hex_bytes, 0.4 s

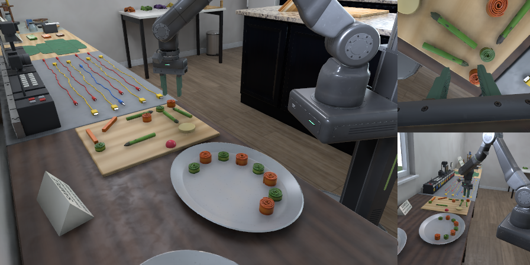R -103 373 971, 0 100 -1, -96 0 27, 44. Camera 461, -1 49 87, 100 2 0

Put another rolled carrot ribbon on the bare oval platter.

60790A8C08097E672D9A6
